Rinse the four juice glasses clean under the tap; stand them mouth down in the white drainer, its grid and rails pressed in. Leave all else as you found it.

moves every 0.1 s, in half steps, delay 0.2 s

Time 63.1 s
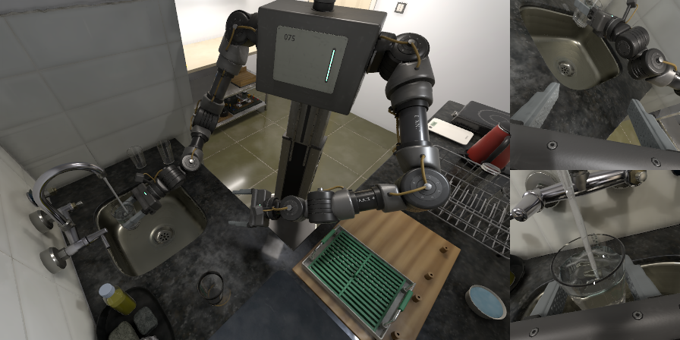C545 R388677358429529436433500574064e449645464 L484662363414541530509454588090e603610341

hold
hold
hold
hold
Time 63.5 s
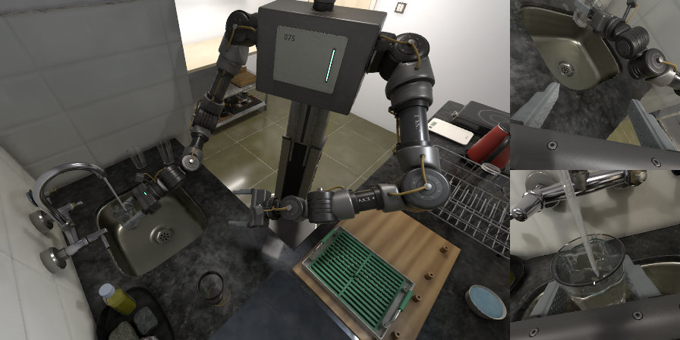C545 R388677358429529436433500574064e449645464 L484662363414541530509454588090e603610341

hold
hold
hold
hold
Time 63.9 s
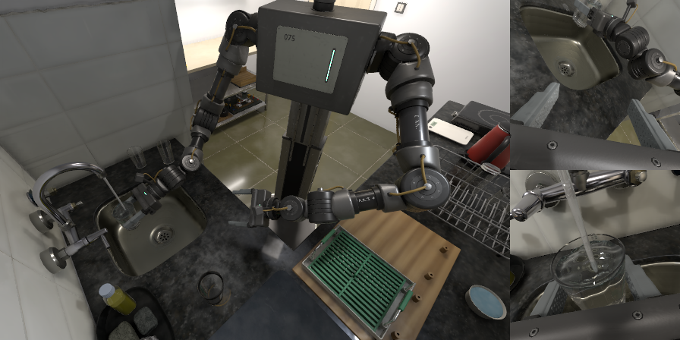C545 R388677358429529436433500574064e449645464 L484662363414541530509454588090e603610341

hold
hold
hold
hold
